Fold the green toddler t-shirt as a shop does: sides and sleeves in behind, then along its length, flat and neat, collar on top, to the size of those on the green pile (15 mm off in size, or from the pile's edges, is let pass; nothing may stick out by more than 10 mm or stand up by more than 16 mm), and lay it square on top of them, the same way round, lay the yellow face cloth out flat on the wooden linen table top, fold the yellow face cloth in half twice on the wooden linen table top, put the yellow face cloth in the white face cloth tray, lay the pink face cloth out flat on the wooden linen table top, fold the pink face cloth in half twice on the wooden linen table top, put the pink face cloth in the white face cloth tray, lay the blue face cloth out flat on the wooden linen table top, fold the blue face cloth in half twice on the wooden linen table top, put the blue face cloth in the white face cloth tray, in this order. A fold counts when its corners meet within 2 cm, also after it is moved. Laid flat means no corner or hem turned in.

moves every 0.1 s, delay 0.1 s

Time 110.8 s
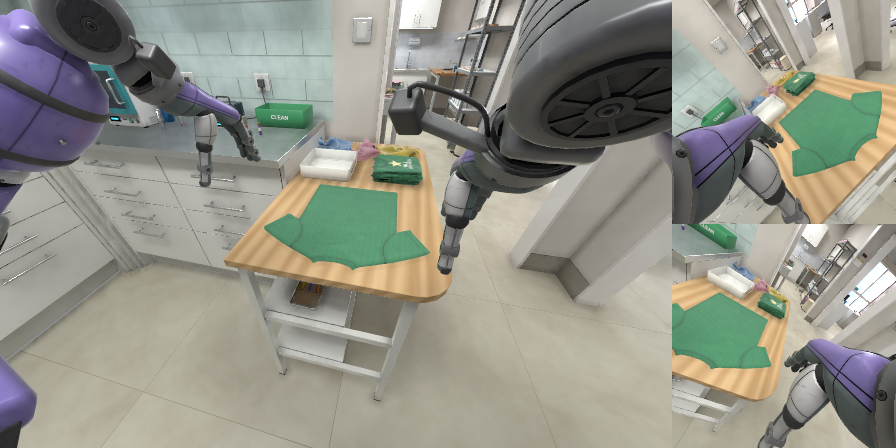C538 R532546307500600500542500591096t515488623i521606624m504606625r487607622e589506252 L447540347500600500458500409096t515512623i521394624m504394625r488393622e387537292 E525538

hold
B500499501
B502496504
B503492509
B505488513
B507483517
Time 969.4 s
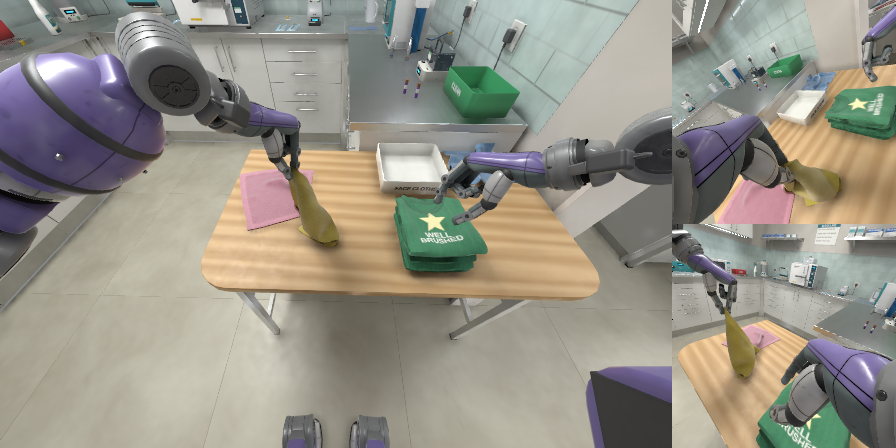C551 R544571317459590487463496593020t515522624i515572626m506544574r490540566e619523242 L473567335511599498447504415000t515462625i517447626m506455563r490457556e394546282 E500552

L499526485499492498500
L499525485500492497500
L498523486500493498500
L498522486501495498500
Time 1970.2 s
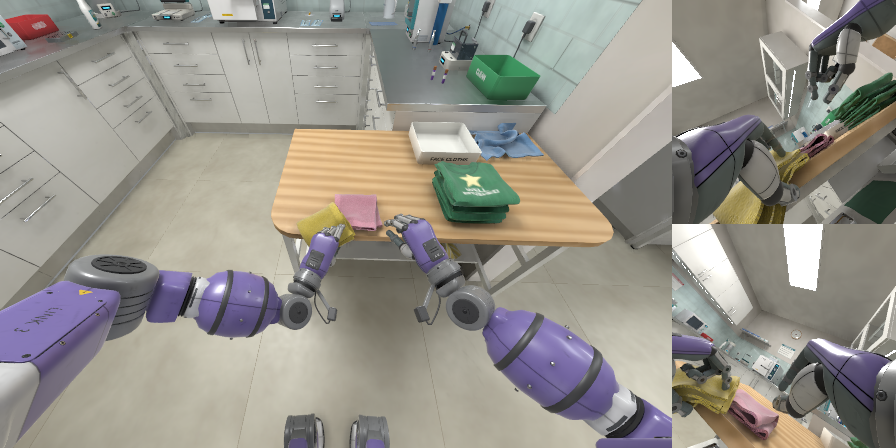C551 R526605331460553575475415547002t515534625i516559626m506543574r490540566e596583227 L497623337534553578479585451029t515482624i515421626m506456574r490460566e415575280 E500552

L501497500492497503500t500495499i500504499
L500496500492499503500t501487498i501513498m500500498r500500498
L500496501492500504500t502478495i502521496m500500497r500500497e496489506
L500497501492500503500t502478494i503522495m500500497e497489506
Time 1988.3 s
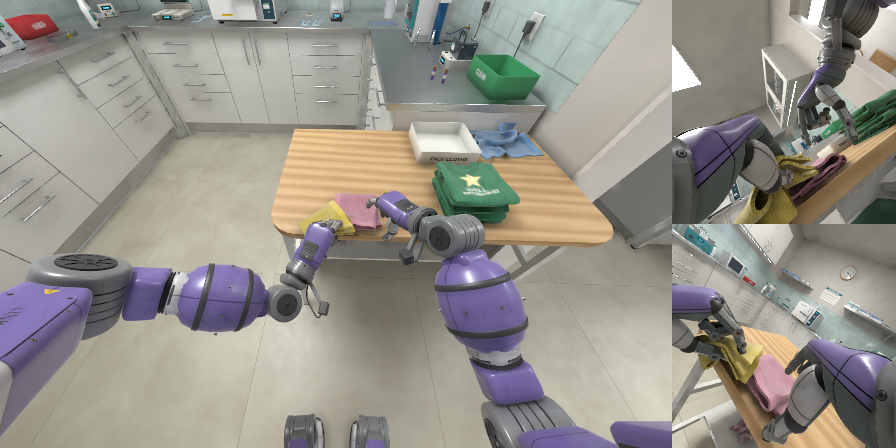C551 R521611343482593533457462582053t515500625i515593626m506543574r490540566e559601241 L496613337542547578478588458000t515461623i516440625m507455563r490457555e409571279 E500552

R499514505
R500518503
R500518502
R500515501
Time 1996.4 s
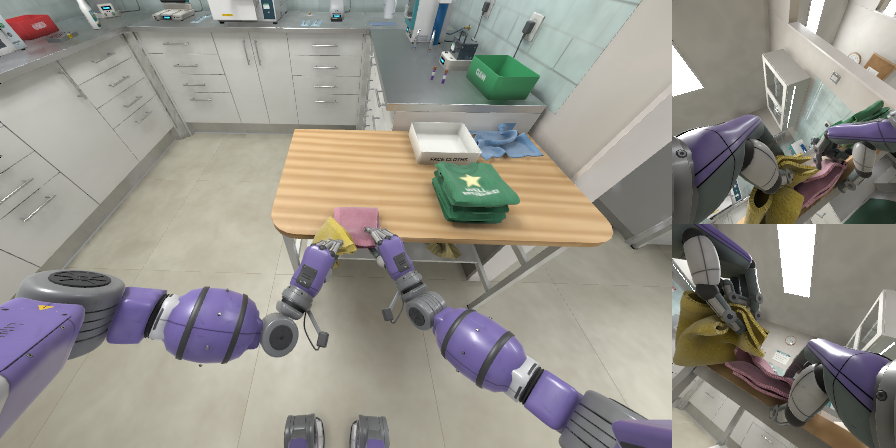C551 R517626338458544579481410540020t515523625i515573626m506543574r490540566e581594238 L496614323542547578478588459000t515461623i516440625m507455563r490457555e406574274 E500552

R500498501497499498500t500502499i500496499
R500498500497499498500t500506499i500492499m500500498r500500498
R500497501496500498500t500502500i500496500m500500501r500499500
R500497500496500498500t500502500i501496500m500501500r500500499
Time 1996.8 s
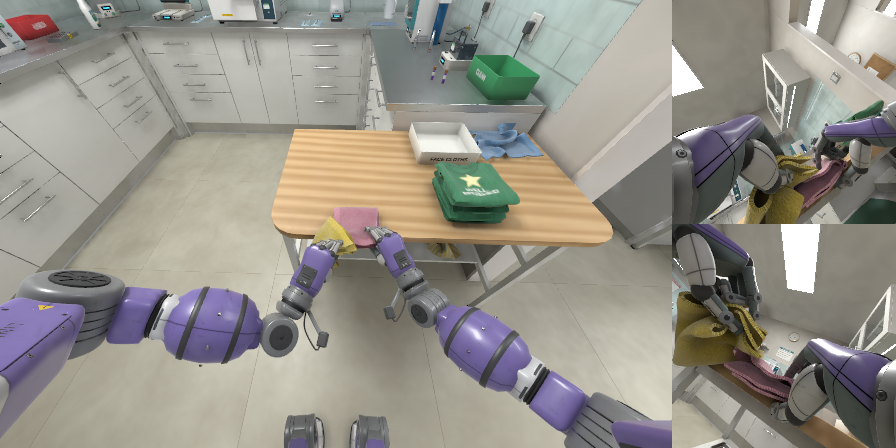C551 R517625338459548577479412543013t516528624i515568625m506543573r490540565e582593237 L496614323542547578478588459000t515461623i516440625m507455563r490457555e406574274 E500552

R499497501495500498500t500508498i501490497m500500498r500500498e504499498
R500497501495500498500t501516496i502483495r500500497
R500498501494500498500m500500497r500500497
R500498500494500499500m500500497r500500497
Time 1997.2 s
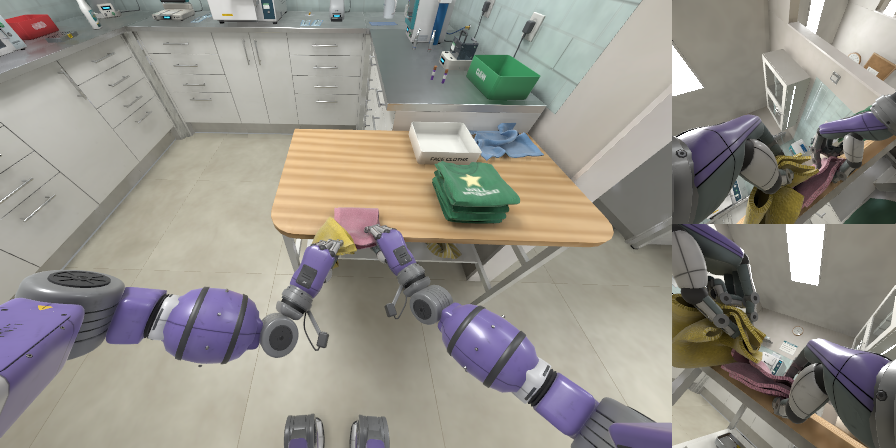C551 R517623339460554574477416549003t516535622i516562624m506543572r490540563e583593236 L496613323542547578478588459000t515461623i516440625m507455563r490457555e406574274 E500552

R499498501493500499500t501508498i502489497m500500497r500500497
R499498501494500499500i502488496m500500497r500500497
R499498500494501499500t501509497i502488496m500500497r500501497
R500497500495501500500i501487496m500500497
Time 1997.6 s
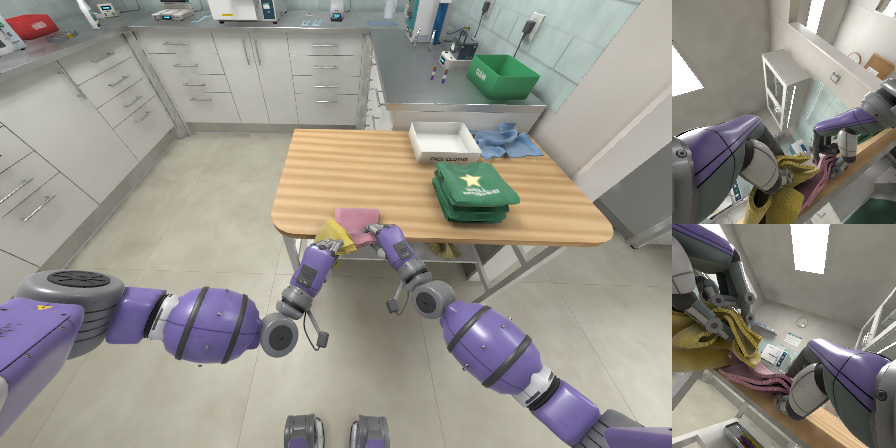C551 R517623339461561569475421556000t516537622i516561624m506544568r490540560e581594233 L496613323542547578478588459000t515461623i516440625m507455563r490457555e406574274 E500552

R499498501495501501500t500510497m500500497r500501498
R500497501495500501500m500500497r500501498
R500498501495500501500t501511497i502487496m500501498
R500498501496501501500r500501499
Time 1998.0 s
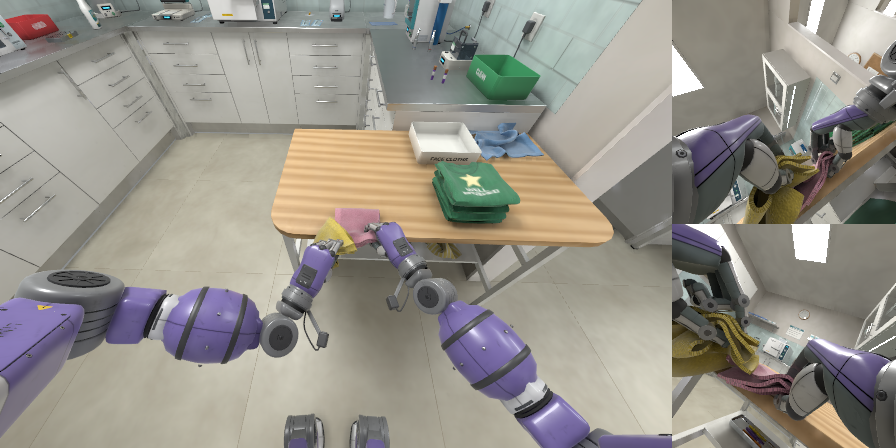C551 R516622339461566565476425562000t516537623i516560624m507544564r490542557e575598228 L496613323542547578478588459000t515461623i516440625m507455563r490457555e406574274 E500552

R500499501497501500500i502486495m500501499r500501499
R500499500t501512496
hold
Rt501511496
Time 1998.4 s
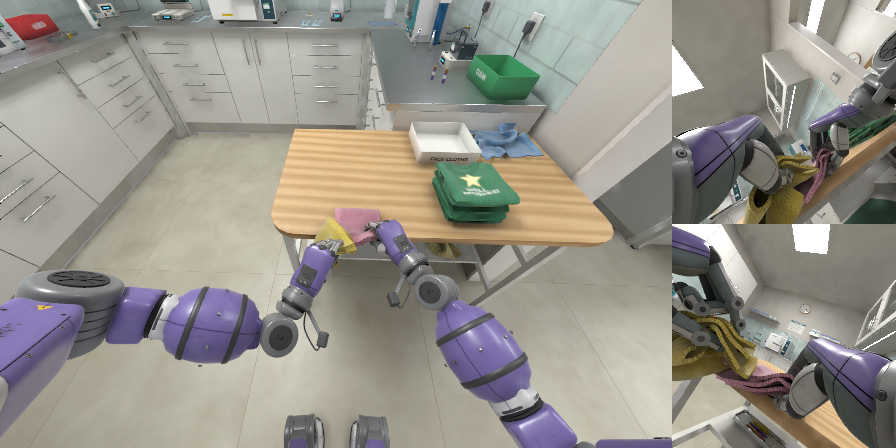C551 R517621339461568562477428565000t516537623i516559624m507545563r490543555e569600226 L496613323542547578478588459000t515461623i516440625m507455563r490457555e406574274 E500552

Ri502487496
hold
Rt501512496i502486495
Rt501513496i502485495
hold
R500499500
Rt501514495i503485494
R500499500i503484494
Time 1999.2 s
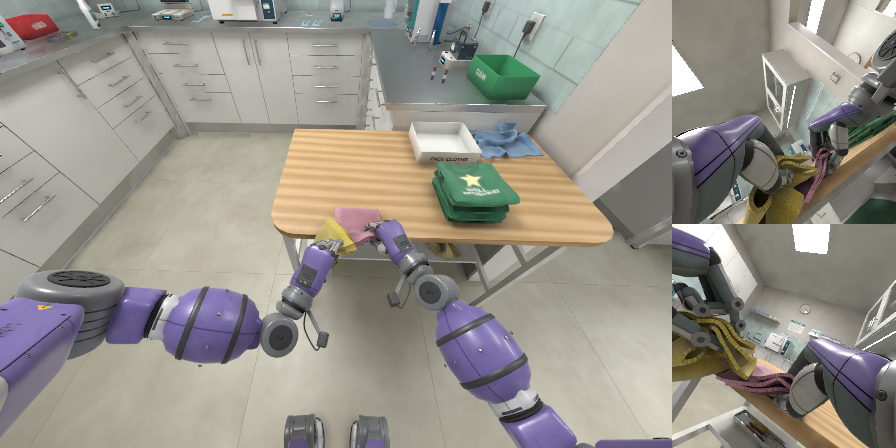C551 R517621339461568562477428565000t516537623i516559625m507545562r490543555e569600226 L496613323542547578478588459000t515461623i516440625m507455563r490457555e406574274 E500552

hold
hold
hold
R500499500
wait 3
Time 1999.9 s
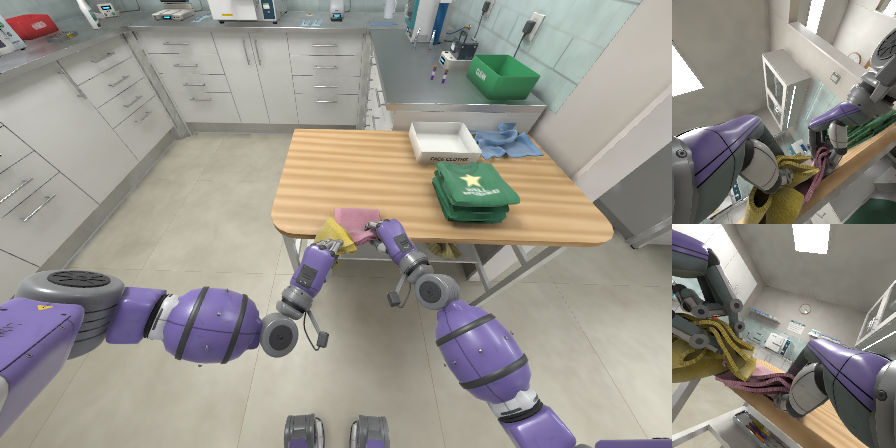C551 R517621339461568562477428565000t516537623i516559625m507545562r490543555e569600225 L496613323542547578478588459000t515461623i516440625m507455563r490457555e406574274 E500552

R499498500503500500500
R499497499506499500500
R500496499507499499500
R501496499507499499500
R500495499507499499500
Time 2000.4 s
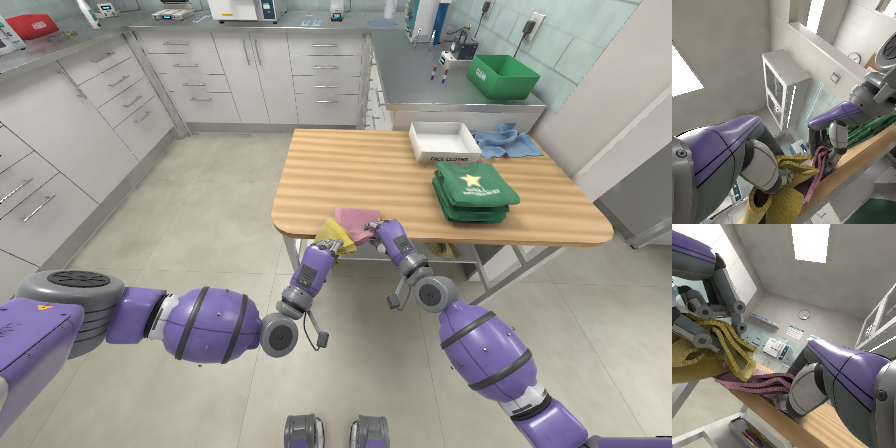C551 R516620339461564566476424560000t516538623i516559625m507545562r490543555e575598227 L496613323542547578478588459000t515461623i516440625m507455563r490457555e406574274 E500552

R500496498507499499500
R500496499506499499500e515490510
R500496499506499499500
hold
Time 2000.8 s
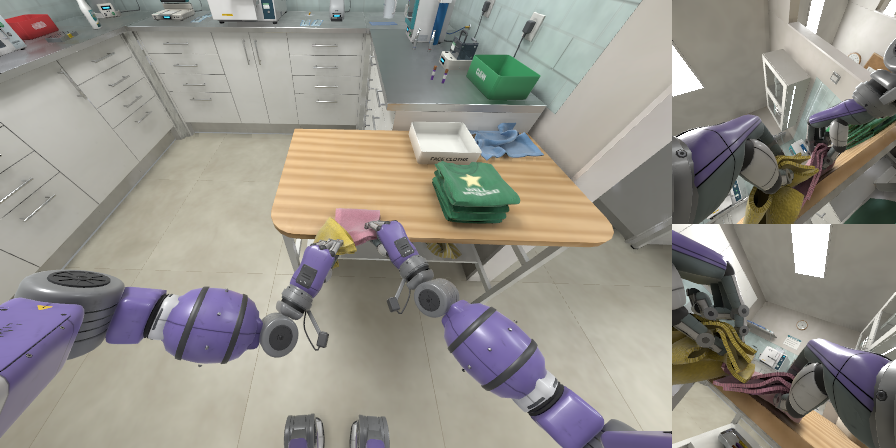C551 R516618338461559571474419553000t516538623i516559625m507545562r490543555e582594231 L496613323542547578478588459000t515461623i516440625m507455563r490457555e406574274 E500552

R500500499502500500500
hold
hold
R500497501499500500500 L500497500499500499500
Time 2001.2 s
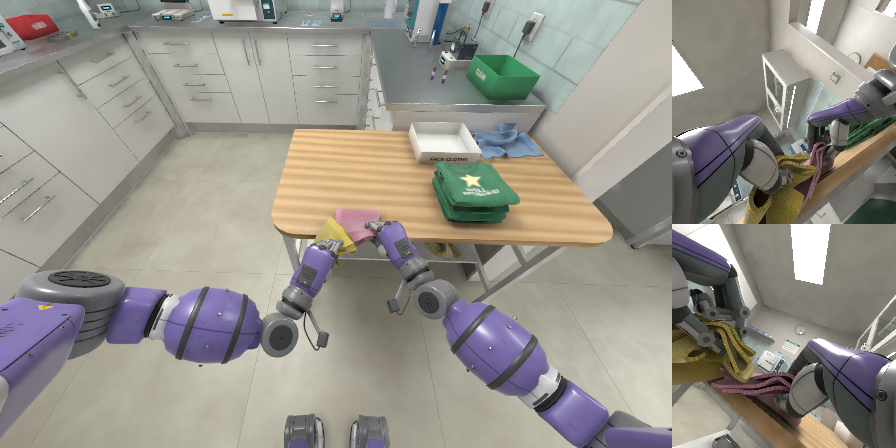C551 R516617338461556573474417549000t516538623i516559625m507545562r490543555e583593233 L496614323542547578478588459000t515461623i516440625m507455563r490457555e406574274 E500552

R500494502498500499500 L500494501498500499500
R499491502497500499500 L500492502497500499500
R499491502497500499500 L500491502497500498500
R499490502497500498500 L500490503497500498500
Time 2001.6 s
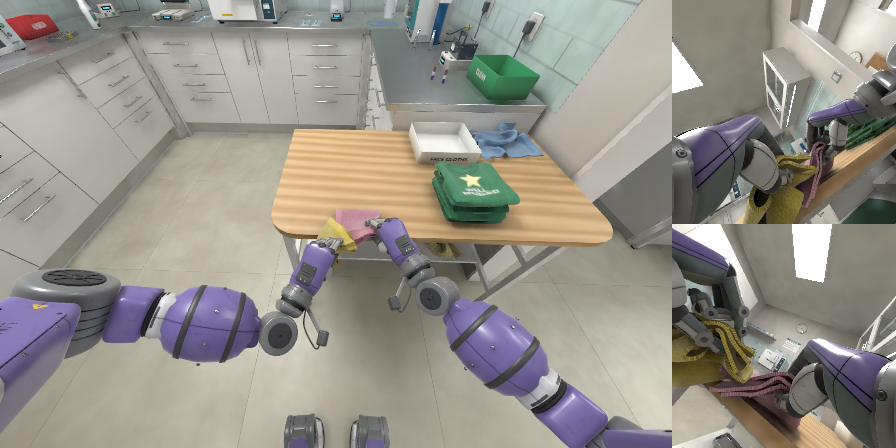C551 R516615339462558572473418551000t516538623i516559625m507545562r490543555e581594231 L496612323542548577479587456000t515461623i516440625m507455563r490457555e405573274 E500552

R499489502496500498500 L500490503497500498500e496492504
R499488503496499498500 L499490503496500498500
R500488503496500498500e464514491 L499489503496500498500
R501488504496500498500e463512495 L500488504495500498500
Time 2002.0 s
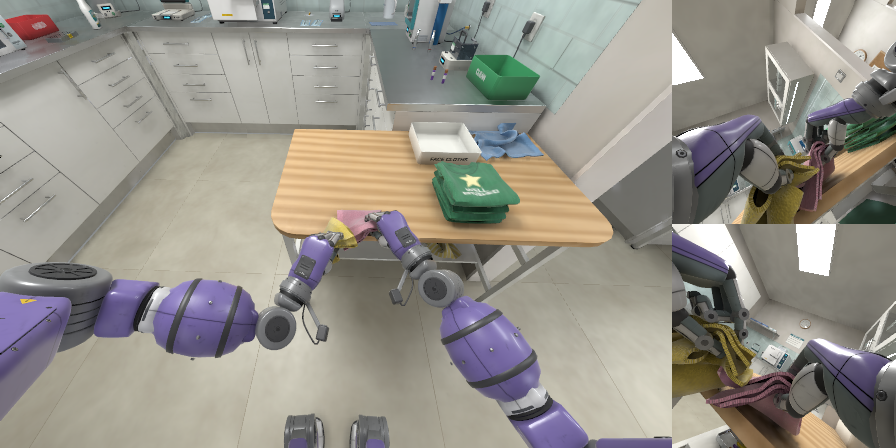C551 R516611340463562569471422555000t516538623i516559625m507545562r490543555e571599226 L496608324544551574481586452000t515461623i516440625m507455563r490457555e403571275 E500552

R500488503495500498500e466510498 L500487504495500498500
R500487504495500497500e478505505 L499487504495500498500
R500487505495501497500e484503508 L500488504495500498500
R500486505495500498500e490502511 L500487505495500497500
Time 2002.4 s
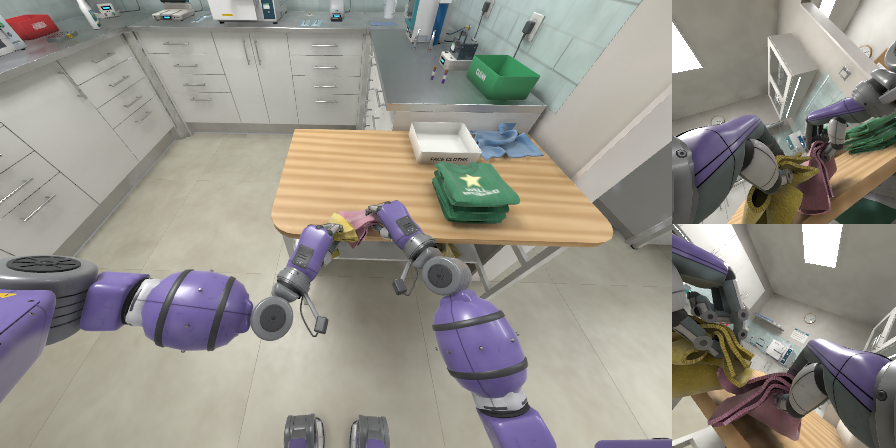C551 R516606341465568564468427560000t516538623i516559625m507545562r490543555e558603226 L496603326545555570484583446000t515461623i516440625m507455563r490457555e401567276 E500552

R500486505494500498500e493501513 L500486505495500497500
R500486505494500497500e496500515 L499486505494500497500
R499486505494500497500e498499516 L500485505494500497500
R499485505494500497500e501498518 L500486505494500498500
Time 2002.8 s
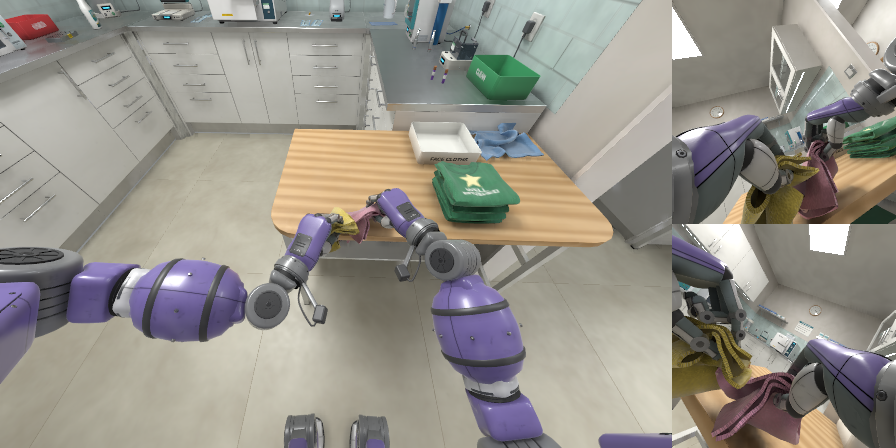C551 R516600343468575558466434567000t516538623i516559625m507545562r490543555e555604232 L495597328548559565487578439000t514461623i516441625m507455563r490457555e398562277 E500552

R500485505494500497500e503498519 L500486505495500498500
R500485505494500497500e505496521 L499486505494500497500
R499486505494500497500e506495522 L499487505494500497500
R499485506494500497500e506494523 L500486506494500497500
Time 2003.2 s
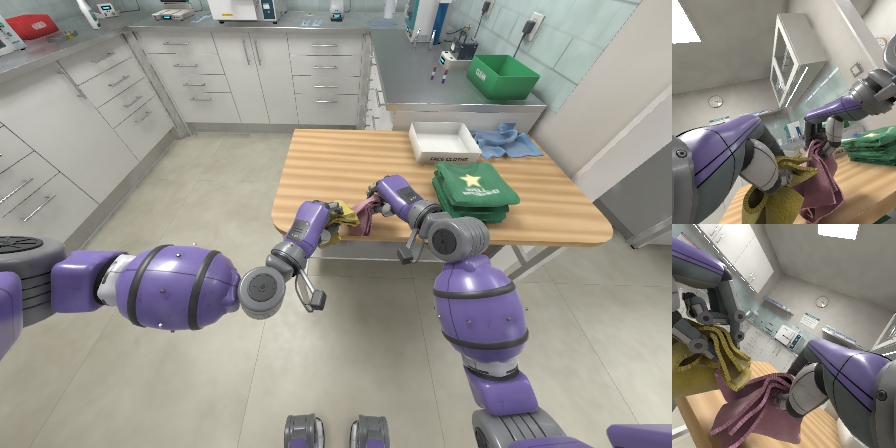C551 R516595345471580552464440572000t516537623i516559625m507545562r490543555e556603238 L495592329549562561490574433000t514461623i516441625m507455563r490457555e397559278 E500552

R500486507494500497500e507493524 L500487506494500497500
R500486507494500497500 L500487507494500497500
R500487507494500497500 L499488507494500497500
R499488508494499497500 L499488508494500497500
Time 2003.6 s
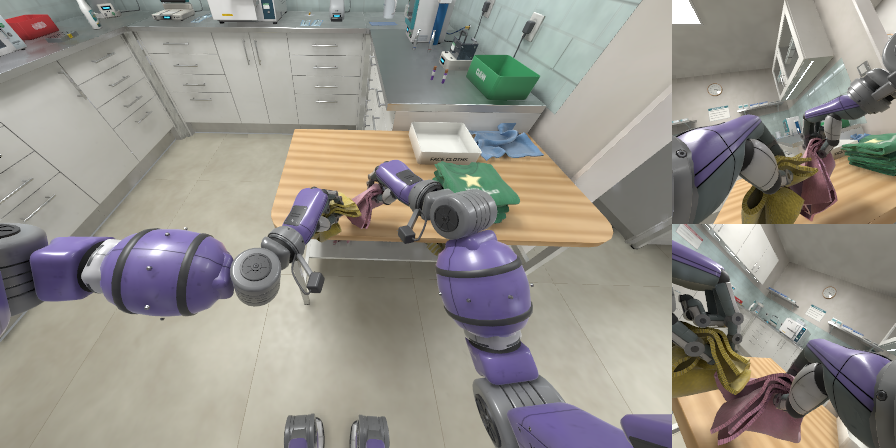C551 R516590347475586545461448576000t516537623i516558625m507545562r490543555e558600248 L496587331552565556493568427000t514462623i516441625m507455563r490457555e396555279 E500552

R499489508494499497500 L500489508494500498500
R500490509494500497500 L500490509494500498500
R500490511494500498500 L500491510494500497500
R500491512494500498500 L499492511495500497500
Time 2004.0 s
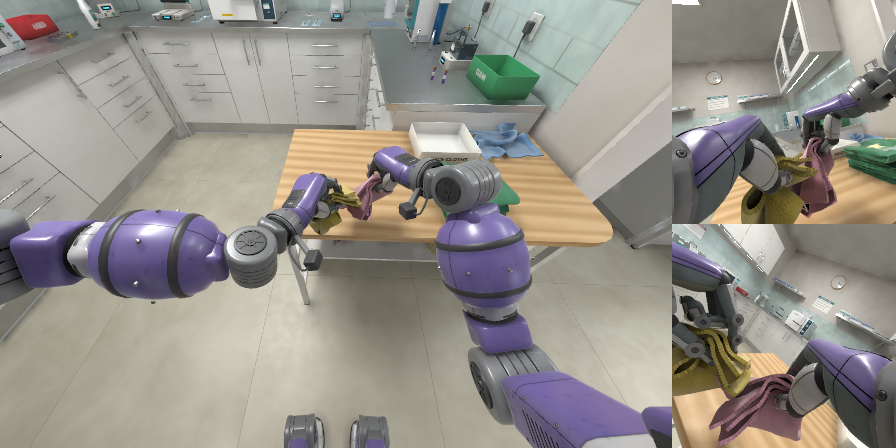C551 R516585350478590538459457580000t516537623i516558625m507545562r490543555e558596258 L496582335555567550495562422000t514462623i516441624m507455563r490457555e395551281 E500552

R500491513494500497500 L499492513495500498500
R500492514495500497500 L500493515495500498500e501487506
R500492515495500498500 L501493515495500498500
R500493515495500498500e503485522 L500493515495500498500
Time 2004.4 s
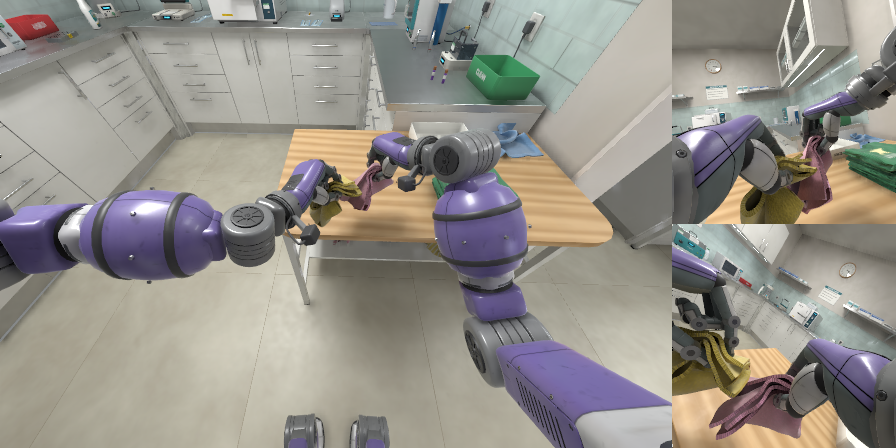C551 R517582355481594530458465583000t516537623i516558625m507545562r490543555e558591267 L496579340557569545497556417000t513462623i516441624m507455563r490457555e395547282 E500552

R500493516496500498500e509482522 L500493515495500498500
R501494516496500497500e507482520 L500494516495500498500
R501494516496500498500 L501495516496500498500
R500495516496500498500 L500496516496500498500
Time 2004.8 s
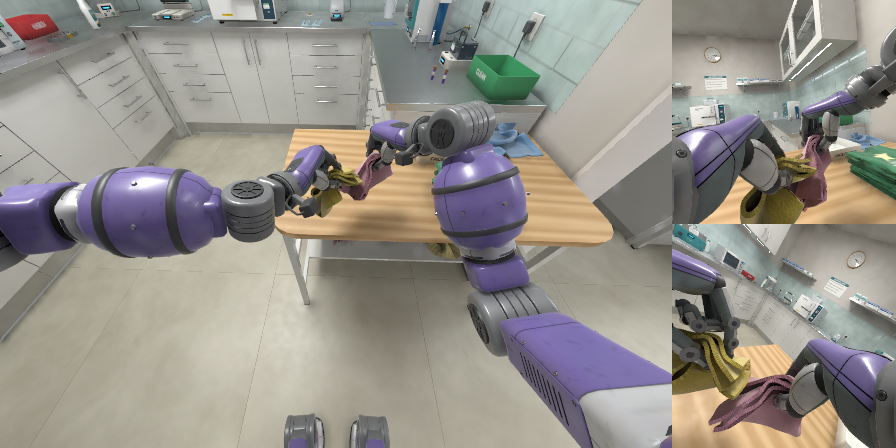C551 R517579361484596524457472586000t516537624i516558625m507545562r490543555e559585276 L496577346559570540498550414000t513462623i516442624m507455563r490457555e396543284 E500552

R500496515496500498500 L500496515496500498500
R500496514497500498500 L500496514497500498500
R500497513497500499500 L501497512497500499500
R500497512497500499500 L500498512497500499500
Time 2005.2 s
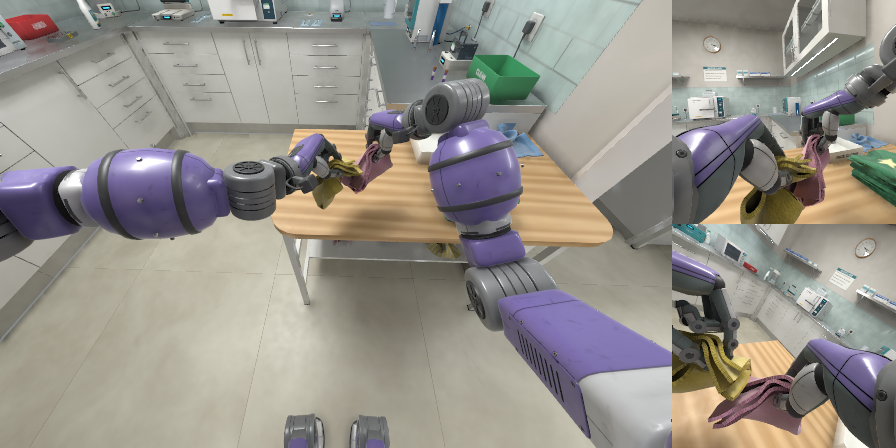C551 R517578367487597518456478587000t516537624i516558625m507545562r490543555e558579282 L496575352561570536500546411000t513462623i516442624m507455563r490457555e397540286 E500552

R500497510498500499500 L500497510498500499500
L500499506
L500499502
hold
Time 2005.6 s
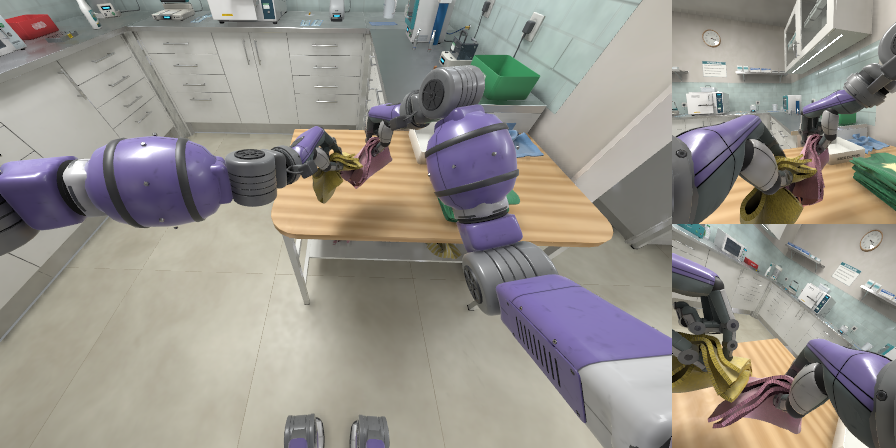C551 R517577371488598515456481588000t516537624i516558625m507545562r490543555e557575286 L496574356562571534500543410000t513462623i516442624m507455563r490457555e399539287 E500552

hold
hold
L500500500499500500500
hold
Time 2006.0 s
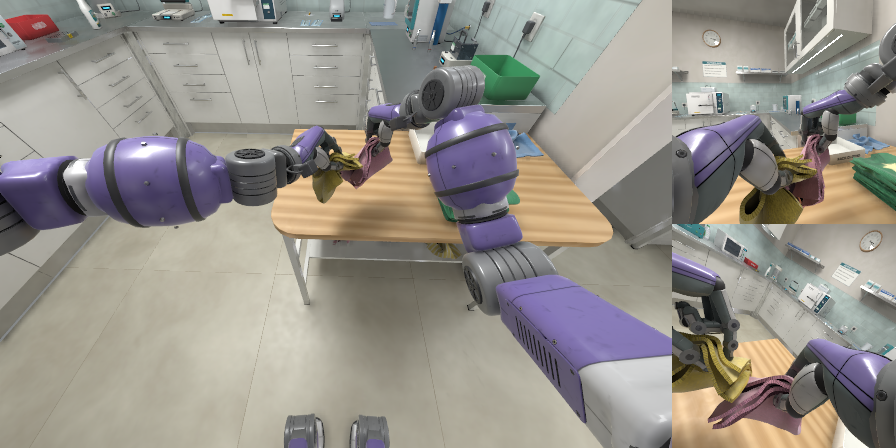C551 R517577371488598516456481588000t516537624i516558625m507545562r490543555e557575286 L496574356562571534500543410000t513462623i516442624m507455563r490457555e399539287 E500552

hold
hold
hold
hold
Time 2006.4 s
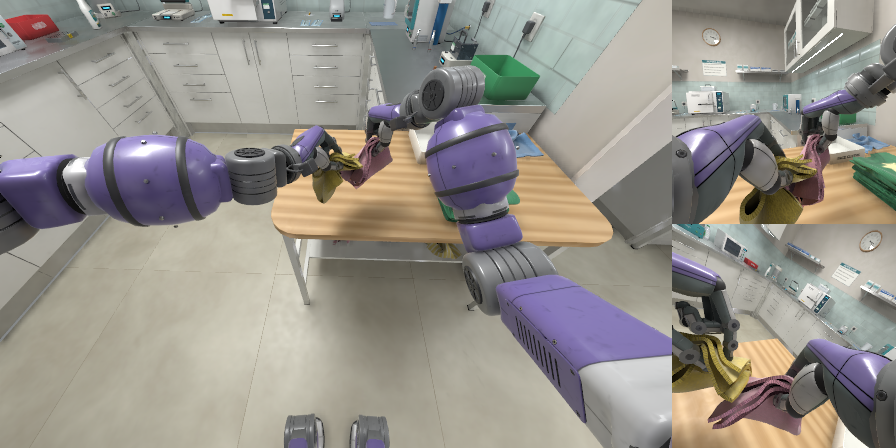C551 R517577371488598516456481588000t516537624i516558625m507545562r490543555e557575286 L496574356562571533500542409000t513462623i516442624m507455563r490457555e399539287 E500552

hold
hold
hold
hold
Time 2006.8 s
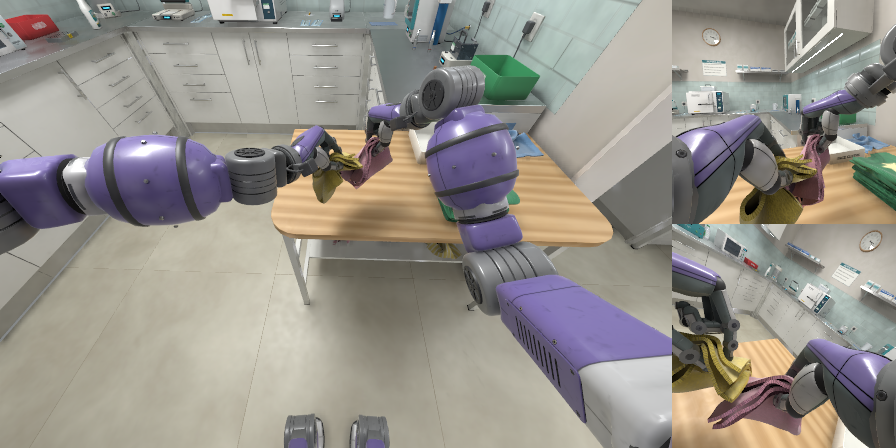C551 R517577371488598516456481588000t516537624i516558625m507545562r490543555e557575286 L496574356562571533500542409000t513462623i516442624m507455563r490457555e399539287 E500552

hold
hold
hold
hold
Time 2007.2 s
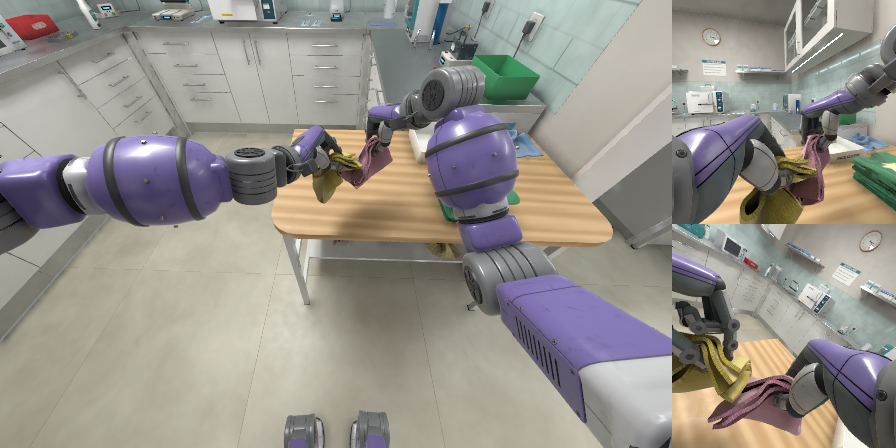C551 R517577371488598516456481588000t516537624i516558625m507545562r490543555e557575286 L496574356562571533500542409000t513462623i516442624m507455563r490457555e399539287 E500552

B501499500
B504496500
B510492500
L501501501 B516486500
R501501502 B522481500
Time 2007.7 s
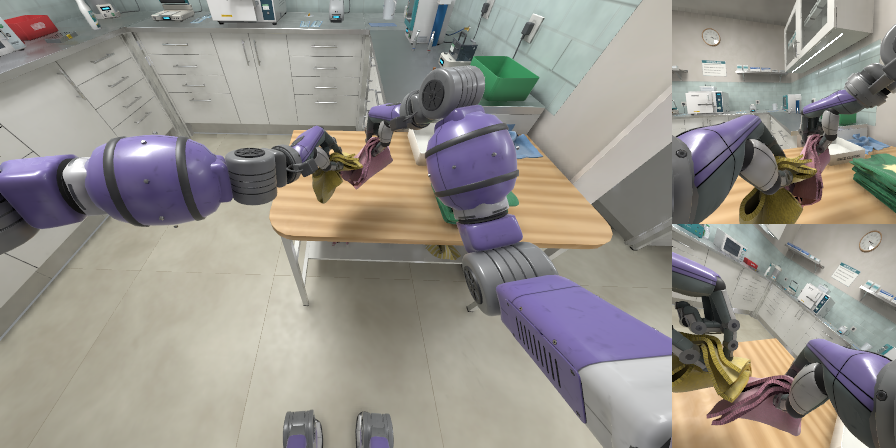C551 R517577371488598516456480588000t516537624i516558625m507545562r490543555e556576285 L496574356562571534500543410000t513462623i516442624m507455563r490457555e398539287 E500552

B527476500
R501500501 B532472500
B536469500
B540466500
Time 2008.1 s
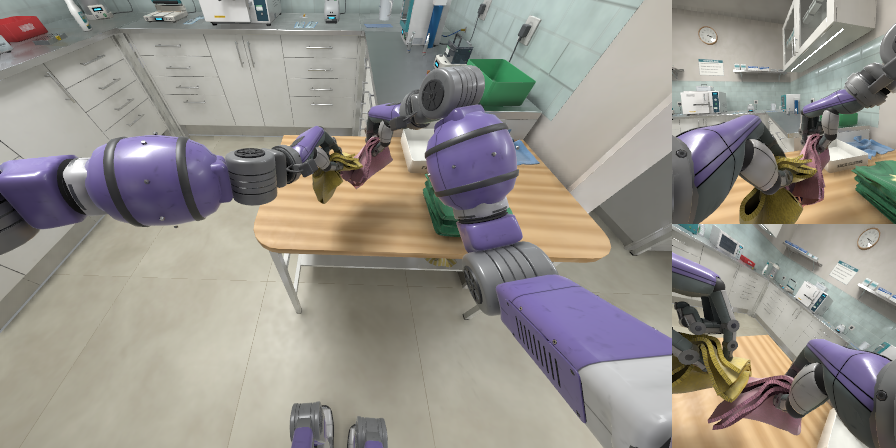C551 R517577371488598516456480588000t516537624i516558625m507545562r490543555e555575284 L496574356562571533500543409000t513462623i516442624m507455563r490457555e397539286 E500552

B542464500
B544462500
B545460500
B545461500
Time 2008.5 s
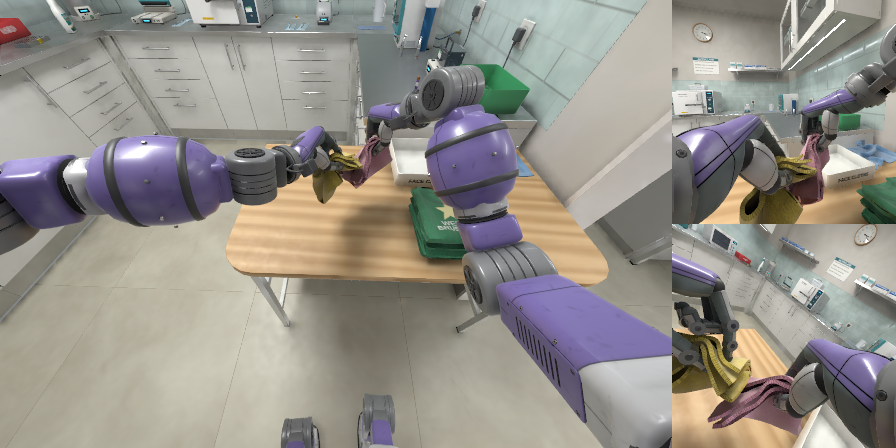C551 R517577371488598516456481588000t516537624i516558625m507545562r490543555e556575286 L496574356562571533500542409000t513462623i516442624m507455563r490457555e399539287 E500552

B545461500
B543463500
B541464500
B538467500
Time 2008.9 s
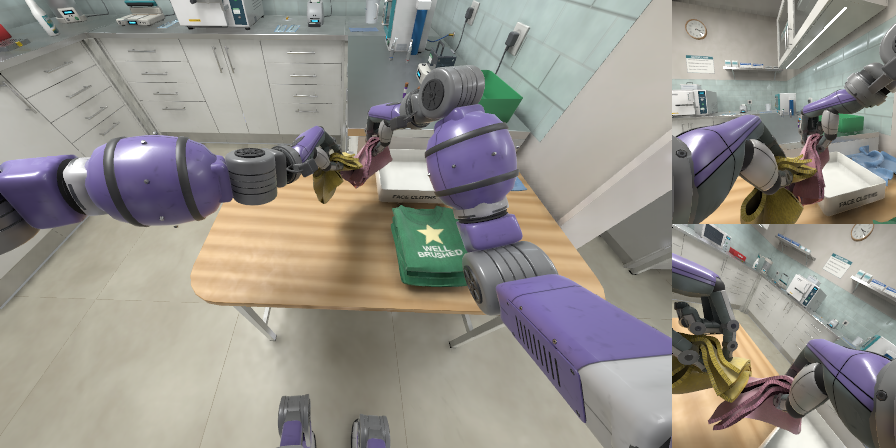C551 R517577371488598516456481588000t516537624i516558625m507545562r490543555e555575284 L496574356562571533500542409000t513462623i516442624m507455563r490457555e397539285 E500552

B534471500
B529474500
B524479500
B518484499
